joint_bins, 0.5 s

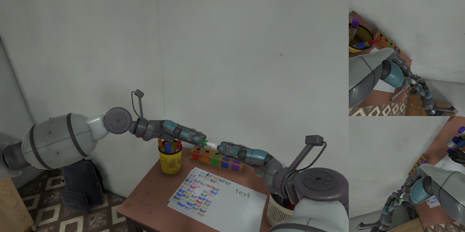R joints 16 22 -4 91 88 -65 48, 628 -140 250, -10 99 2, 81 10 -58, 4, tips 21 45 153, 33 67 154, 9 71 154. L joints 15 20 -27 105 49 -38 86, 618 -53 254, 14 -99 -6, -81 -15 56, 4, tips 23 -45 153, 34 -67 154, 9 -73 156. Torso joints 560. Base. Camera 182 -328 595, 68 58 -45, 64 -77 -2

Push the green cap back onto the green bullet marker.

128 127 127 129 127 129 129 0 128 128 128 128 128 128 128 128 128 128 128 128 128 128 128 128 0 128 128 128 128 128 128 128 128 128 128 128 128 128
